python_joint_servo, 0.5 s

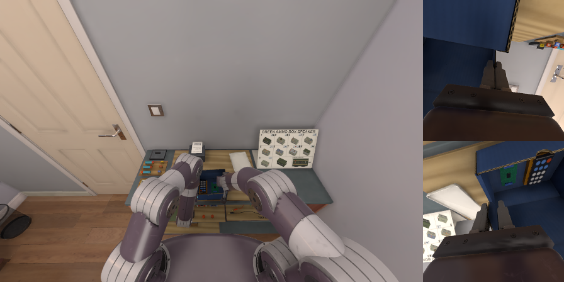R joints -24 -12 96 67 -87 12 108, 444 -72 137, 52 0 -86, 0 100 0, 22. L joints -22 53 46 109 22 -99 11, 442 123 125, 96 1 -29, -1 100 0, 6. Torso joints 805. Base. Camera 23 0 864, 72 0 -70, 0 -100 0
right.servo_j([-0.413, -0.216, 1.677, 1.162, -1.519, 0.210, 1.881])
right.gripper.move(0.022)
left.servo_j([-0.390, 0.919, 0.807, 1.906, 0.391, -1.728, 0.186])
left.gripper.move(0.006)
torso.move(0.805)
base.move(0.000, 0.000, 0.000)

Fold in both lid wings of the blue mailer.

right.servo_j([-0.421, -0.214, 1.671, 1.167, -1.513, 0.214, 1.881])
left.servo_j([-0.390, 0.921, 0.804, 1.900, 0.387, -1.725, 0.188])
left.gripper.move(0.005)
